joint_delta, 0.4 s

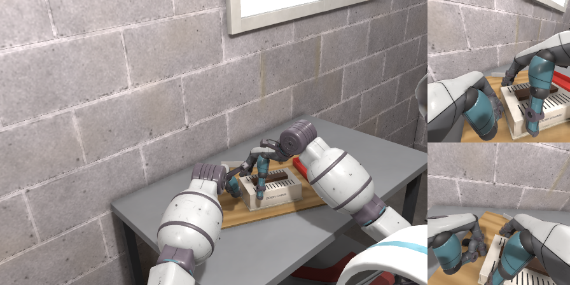R joints 61 13 -14 98 18 -87 41, 853 -126 926, 9 36 -93, 96 -27 -1, 119, tips 21 -14 152, 30 130 154, 6 130 154. L joints 81 25 -56 86 52 -50 42, 863 -75 901, -2 -50 -87, -96 25 -12, 0, tips 30 -55 100, 26 -59 153, 9 -55 93. Torso joints 443. Camera -62 527 1645, 78 -44 -45, -52 -85 -7

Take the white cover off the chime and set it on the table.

R489499499495496515499500t500500500i500500500m500500500 Lt500500500i500501500m500500500
